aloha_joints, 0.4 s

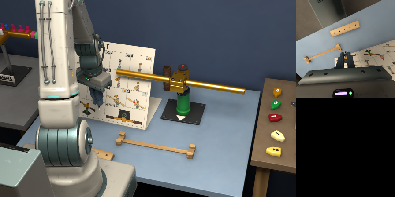R joints -16 24 -1 130 0 26 32, 425 99 970, 1 0 -100, 28 96 0, 9. Torso joints 606. Base. Camera -553 -461 1860, 73 28 -63, 31 -95 -6
[-0.282, 0.411, -0.016, 2.267, 0.004, 0.457, 0.552, 0.08, 0.606, 0.000, 0.000, 0.000]

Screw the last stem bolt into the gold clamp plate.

[-0.008, 0.394, 0.167, 2.173, -0.122, 0.583, -0.019, 0.00, 0.606, 0.000, 0.000, 0.000]
